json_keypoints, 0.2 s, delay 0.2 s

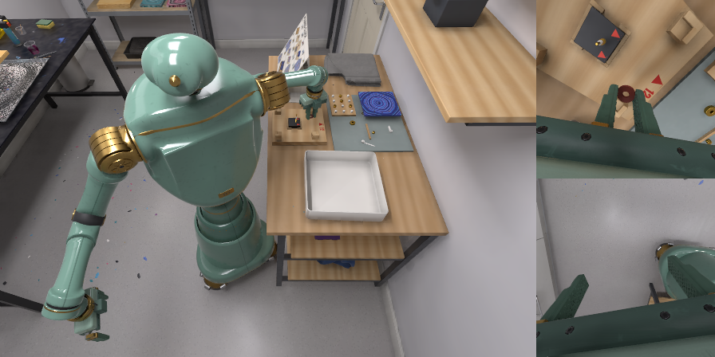R 299 -505 843, 0 -1 -100, -98 18 0, 110. L -64 520 907, -1 1 -100, 11 99 1, 22. Base. Camera 697 -129 1797, -51 28 -82, 50 87 -2
{"right": {"points": [299.4, -504.0, 962.7, 363.3, -516.5, 842.7, 235.3, -493.7, 842.6]}, "left": {"points": [-62.6, 518.6, 1027.2, -61.5, 541.3, 907.5, -66.4, 499.5, 906.9]}, "base": [0.0, 0.0, 0.000]}

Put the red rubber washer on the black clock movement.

{"right": {"points": [299.5, -503.7, 962.5, 363.3, -516.2, 842.5, 235.3, -493.4, 842.5]}, "left": {"points": [-111.1, 485.2, 1040.2, -113.3, 505.2, 920.3, -113.1, 466.0, 920.2]}}
